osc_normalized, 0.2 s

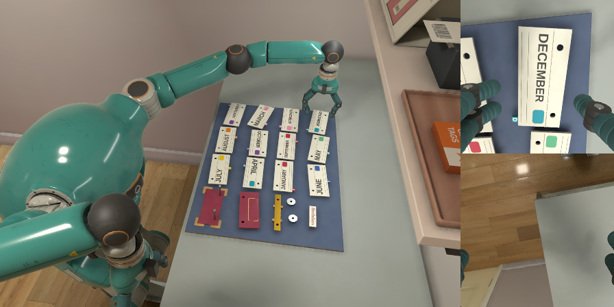R 371 -345 1073, 0 0 -100, 0 100 0, 126, tips 0 -75 146, 12 74 147, -12 74 147. L 622 523 884, -1 -1 -100, 100 -2 -1, 69, tips 0 44 146, 12 -42 147, -12 -42 147. Base. Camera 615 -611 1754, -19 68 -70, 96 27 0

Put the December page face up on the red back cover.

[0.000, 0.000, 0.000, 0.000, 0.000, 0.000, -1.00, 0.000, 0.000, 0.000, 0.000, 0.000, 0.000, 0.000, 0.000, 0.000, 0.000, 0.002, -0.012, 0.000, 0.000, 0.000, -0.10, 0.000, 0.000, 0.000, 0.000, 0.000, 0.000, 0.000, 0.000, 0.000, 0.000, 0.000, 0.000]
